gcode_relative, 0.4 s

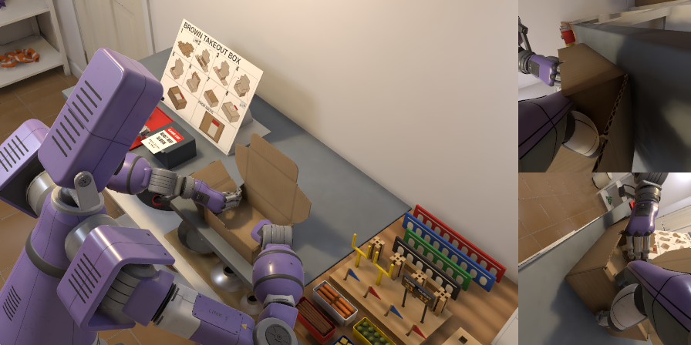R 504 -114 25, 48 -5 -87, -1 100 -6, 16, tips 15 43 123, 21 75 124, 4 73 124, -12 71 121. L 526 94 42, 93 4 -37, -1 100 10, 0, tips 16 -42 124, 24 -55 126, 4 -52 125, -13 -50 122. Base. Camera -172 -847 1272, 46 55 -69, 77 -63 1

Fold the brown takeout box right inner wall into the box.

T1 G91 G1 X1.5 Y-1.2 Z0.3 A7.3 B6.8 C3.6 S0.4
T1 M100 (thumb) -0.6 1.4 -0.7
T1 M100 (index) -0.7 -1.4 -0.8
T1 M100 (ring) 0.0 -2.6 -1.0
T2 G91 G1 X0.0 Y0.0 Z0.0 A0.0 B0.0 C0.0 S0.5
